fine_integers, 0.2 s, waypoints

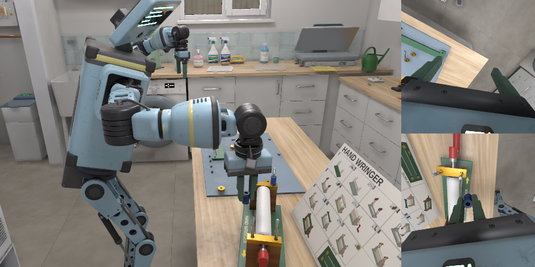R 277 -702 219, 0 0 -100, -99 17 0, 18. L 388 304 335, 0 0 -100, 0 100 0, 110. Base. Camera -57 -1338 689, 29 88 -38, 95 -32 -1
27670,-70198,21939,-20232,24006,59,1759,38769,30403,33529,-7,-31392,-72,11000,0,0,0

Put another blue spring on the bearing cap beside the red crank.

27200,-73485,22379,-19598,24598,-42,0,38769,30392,33536,-6,-31388,-79,11000,5,10,2
